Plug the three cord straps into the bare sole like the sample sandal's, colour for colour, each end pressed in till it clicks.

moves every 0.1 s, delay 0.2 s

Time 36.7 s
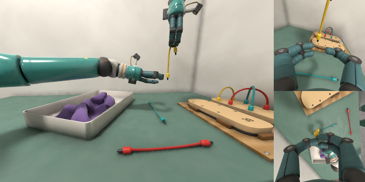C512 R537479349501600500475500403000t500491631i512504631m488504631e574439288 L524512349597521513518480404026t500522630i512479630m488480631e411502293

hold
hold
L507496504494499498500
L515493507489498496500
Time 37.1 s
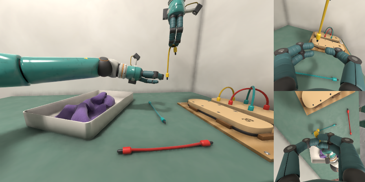C512 R537479349501600500476500403000t500491631i512504631m488504631e574439288 L524512349597521513518480404026t500522630i512479630m488480631e411502293

L520495506490498496500
L521499505494498498500
L516501503
L509500502
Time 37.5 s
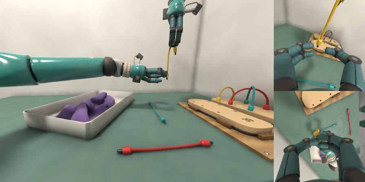C512 R537479349501600500476500403000t500491631i512504631m488504631e574439288 L529510351597518513518469407026t500522630i512479630m488480631e416502295

L503501501
hold
hold
hold
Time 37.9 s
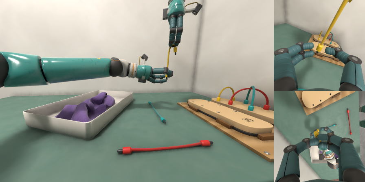C512 R537479349501600500476500403000t500491631i512504631m488504631e574439288 L534510352597518514519467408026t500522630i512479630m488480631e420502296

hold
R500501500 Lt500493500i500508500m500505500
Li500510500
R500501500 Li500505500m500505500
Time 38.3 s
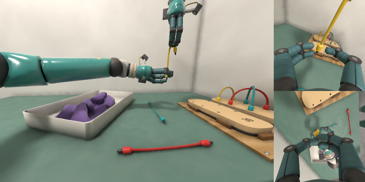C512 R537479349501600500476500403000t500491631i512504631m488504631e574439288 L534510352597518514519467408025t500522630i512479630m488480631e420502296

Lt500497500i500505500m500505500
Lt500498500m500505500
Lt500498500
R500501500 Lt500501499i500501500m500501500
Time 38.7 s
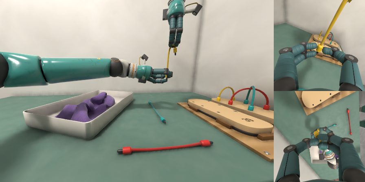C512 R537480349501600500476500403000t500491631i512504631m488504631e574439288 L534510352597518514519467408012t500515630i512487630m488486631e420502296

R502504500 L502501500500501500500t500496497i500504498m500503498
R515514502 L509505499501502502500t500492494i500507496m500506496
R530524503 L517510499502503503500t500494496i500505497m500505497
R538530504 L521512499502504504500t500495497i500505497
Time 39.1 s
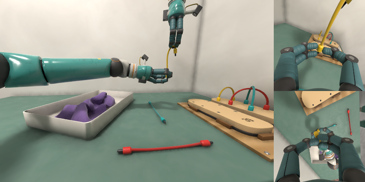C512 R537481349501600500476500403000t500491631i512504631m488504631e575440288 L534511352598518513518467407008t500514629i512489630m488488630e420502296

R537529505e527512494 L521513498501505505500t500495498m500505498
R535528504e523511495 L520512499502504505500t500494497i500507497m500506497
R535529504e523514494 L520513499502504504500
R536529504e521513494 L520512498502504504500m500506498
